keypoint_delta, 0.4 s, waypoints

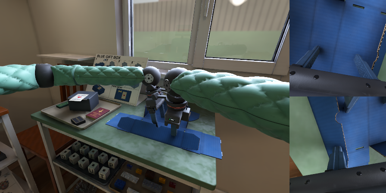R 118 319 435, 7 98 16, 40 -17 90, 0. L 77 344 560, 24 96 -11, -42 0 -91, 89. Base. Camera 1121, 1 37 93, 100 -2 0

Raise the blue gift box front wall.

R486484447474504439507503512 L501513499495500496501500503 B500500500
